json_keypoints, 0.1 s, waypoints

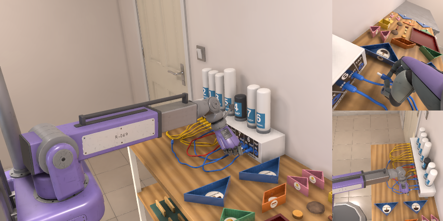R 738 61 67, 32 23 -92, -6 -96 -27, 0, tips 18 37 104, 19 57 103, 7 33 70, -8 29 64, -17 31 56. Base. Camera 21 -888 767, 38 84 -38, 89 -45 -11
{"arm": {"points": [699.9, 33.3, 177.0, 738.6, 70.9, 69.4, 737.3, 51.7, 64.0], "thumb": [18.3, 36.9, 104.4], "index": [19.2, 57.3, 103.2], "middle": [6.8, 32.7, 69.9], "ring": [-7.8, 28.8, 63.8], "little": [-17.1, 31.1, 56.1]}, "base": [0.0, 0.0, 0.000]}

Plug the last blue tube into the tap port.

{"arm": {"points": [742.3, 19.8, 145.2, 776.6, 60.4, 37.2, 776.0, 41.1, 31.6], "thumb": [22.0, 62.9, 79.2], "index": [24.3, 36.1, 87.1], "middle": [6.8, 32.4, 69.8], "ring": [-8.4, 28.3, 63.5], "little": [-16.0, 31.2, 56.4]}, "base": [0.0, 0.1, 0.000]}
